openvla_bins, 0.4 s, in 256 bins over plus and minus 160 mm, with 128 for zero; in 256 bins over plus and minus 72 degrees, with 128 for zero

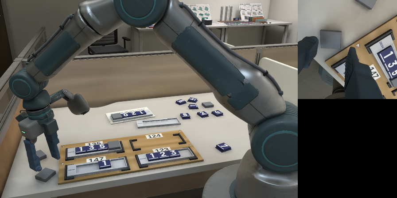R -290 173 828, 9 88 47, 57 -43 70, 53. Base. Camera 532, 0 -93 -38

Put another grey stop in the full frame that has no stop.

117 140 131 128 112 122 149 128 128 128
